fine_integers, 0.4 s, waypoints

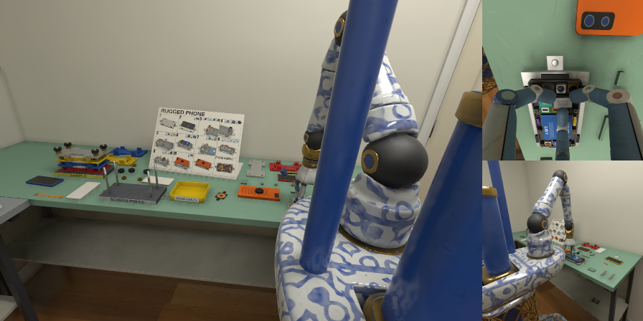R 376 78 21, 0 -1 -100, 87 -50 1, 23, tips 0 -19 132, 17 10 133, -17 10 133. Base. Camera -400 273 504, 92 6 -40, 9 -100 5
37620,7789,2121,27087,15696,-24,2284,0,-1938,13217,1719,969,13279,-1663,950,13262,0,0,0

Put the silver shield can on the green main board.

37609,7793,2128,27087,15695,-22,2790,0,-2219,13224,1968,1113,13283,-1946,1102,13268,10,-20,-2
